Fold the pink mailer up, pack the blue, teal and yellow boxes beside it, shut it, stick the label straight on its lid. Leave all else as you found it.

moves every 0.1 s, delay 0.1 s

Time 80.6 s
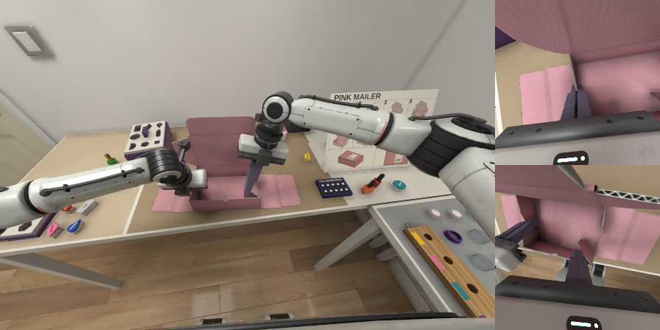C547 R499609328475596486597525503000e582545303 L452630339499592539600499503003e387561277 E497547

R562504521511500487500
R563506521511501486500
R562509521512501485500
R559515519512501486500
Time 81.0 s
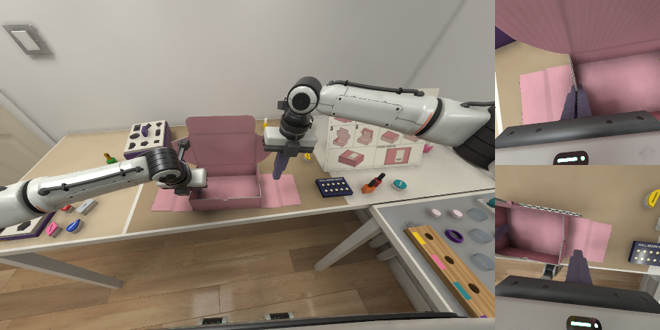C547 R524607337493600503600507505000e594538298 L452629339499592539600499503003e387561277 E497547

R546528514508500491500e520506487
R532540508e514512490
R521542504e510514492
R513536502
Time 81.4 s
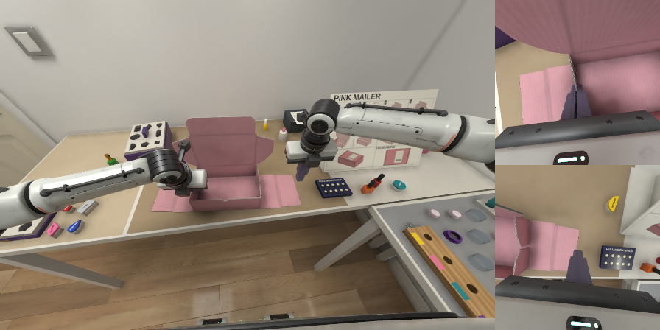C547 R545619342506599515600493505000e603541292 L452630339499592539600499503003e387561277 E497547

R506526501
R500517501
R495509501
R492503501
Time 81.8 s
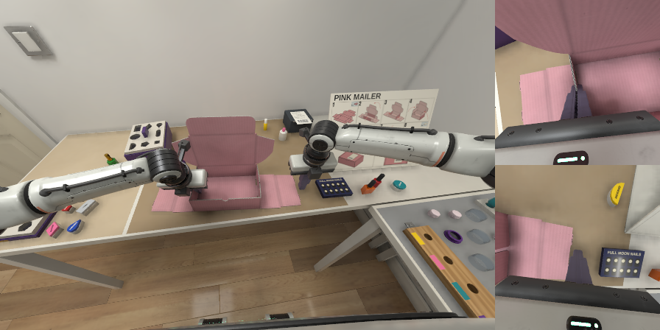C547 R548630342506599515600493505000e604546291 L452629339499592539600499503003e387561277 E497547

R490501501
R492501501
R494501501
hold
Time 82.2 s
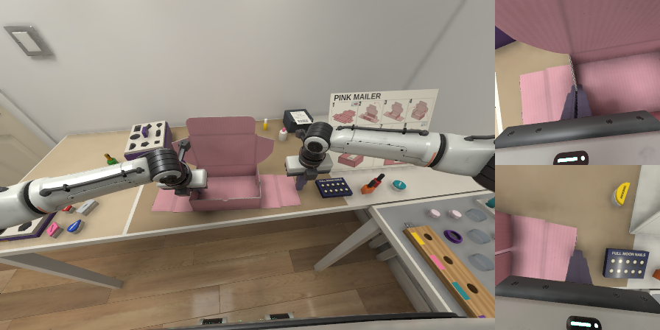C547 R546631342507599515600492504000e602547292 L452629339499592539600499503003e387561277 E497547

hold
R494497501499500504500 L498516499
R494492502499499507500 L498517499
R491487501500499511500
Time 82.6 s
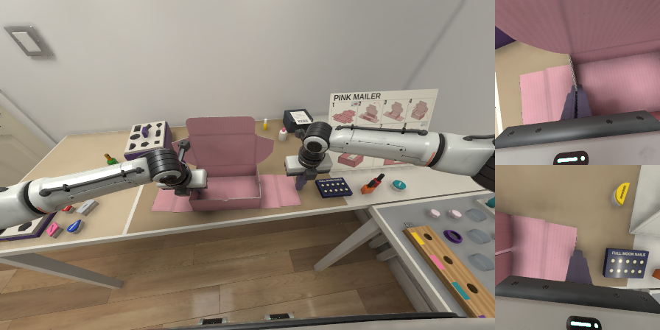C547 R546630342506599514600493504000e602547292 L452629339499592539600499503003e386561277 E497547

R487483501500499513500
R481482501499499513500
R477483501499499514500
R473492500499499518500
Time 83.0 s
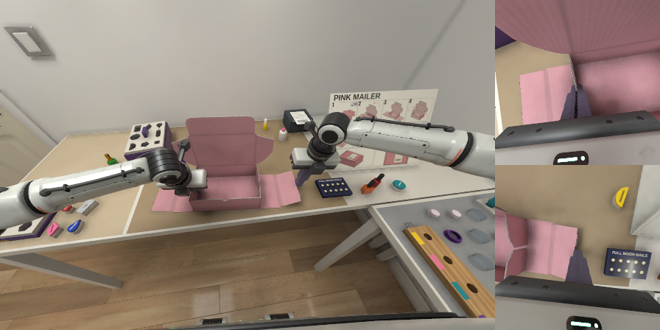C547 R544624343492599514600508505000e608546288 L452630339499592539600499503003e386561277 E497547

R472503499498500522500
R473512499498500523500e511514487
R478509502499501523535
R479498504501502523500
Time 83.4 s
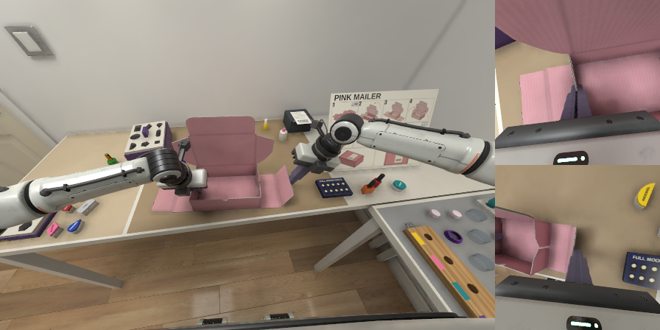C547 R534622342464592512593536505000e612549283 L452629339499592539600499503003e387561277 E497547

R477486507504503523500
R473484509505504521500
R469487510505505516500
R467489509506505505500
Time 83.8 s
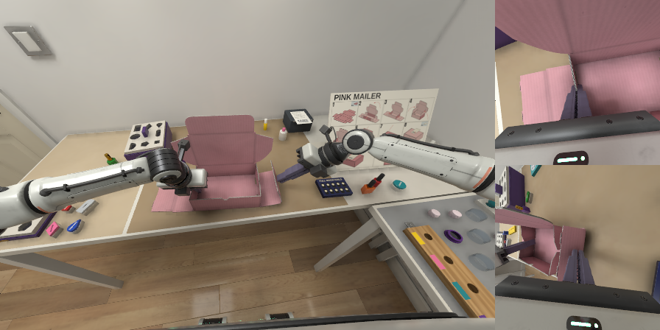C547 R525618343437575517577564504014e617554277 L451629339498592540600500505003e387561277 E497547

R469491506506505493500
R467494504507505485500
R468501504510505481500
R472509506513506480500
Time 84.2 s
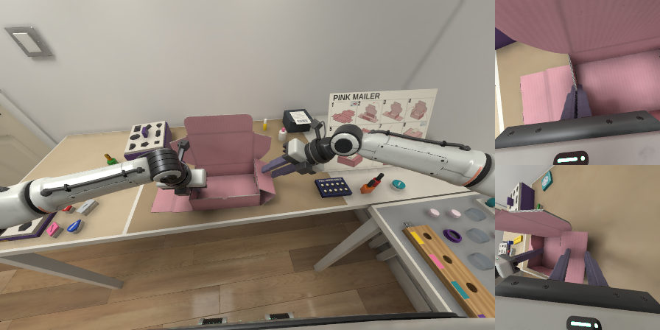C547 R514612346444577530582558504035e612551283 L451629340498592540600500505003e386562277 E497547

R477516509514507481503e458501531
R484523513515506481500
R491530518516505481500
R497538523518505483500
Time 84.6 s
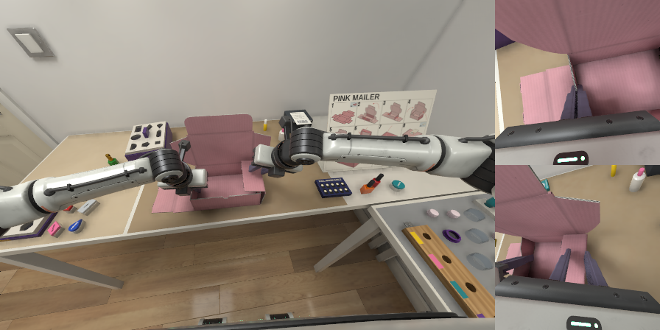C547 R505610347472581552595530506037e597548297 L451630340497592540600500506003e387562278 E497547

R497541526519504486491
R499503505499500500500 L499504504499500500500
R499502504
R497503504500499502510
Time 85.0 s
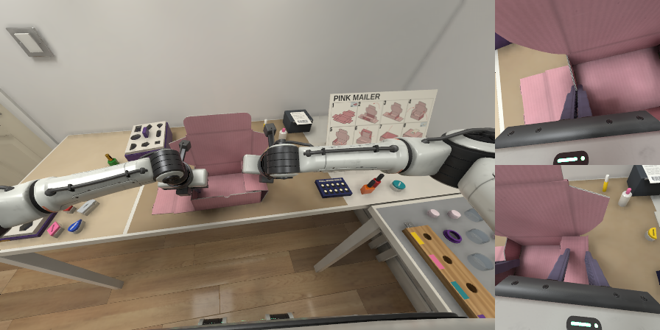C547 R505611349485578561599515505038e589549300 L451629339496592540600501507003e388562278 E497547

R501503502501500501509
hold
hold
hold
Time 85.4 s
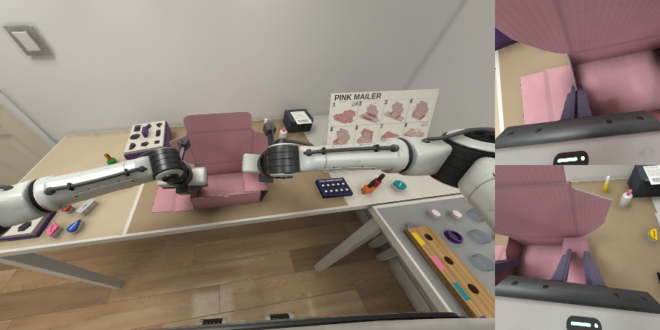C547 R504611349484577561599516505029e589549299 L451629340496592540600501508003e388562277 E497547

hold
R501502501499500500526 L501507499
R501501501 L501509499
R505502502498498501500 L501511499
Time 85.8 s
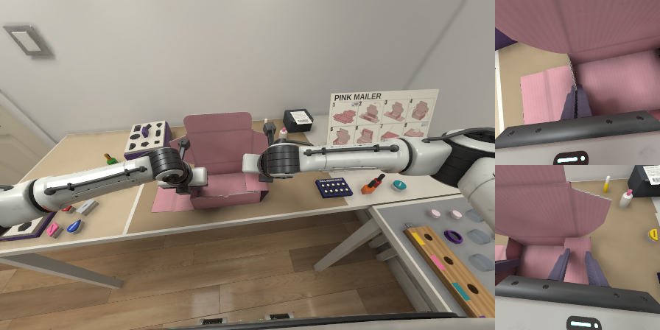C547 R504611349484578561599516505038e589549299 L451629340496592540600501508003e388562277 E497547

R510504503496496502500 L501513499
R513504504495495502500
R511504505495495501500
R506503504
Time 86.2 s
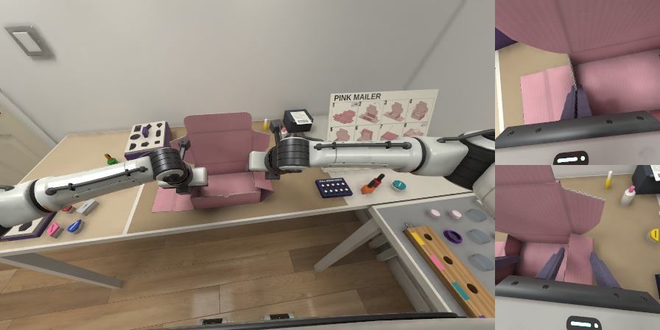C547 R508612349479580556598518510064e595549297 L451630340496592540600501508003e388562277 E497547

hold
R500501501
hold
hold
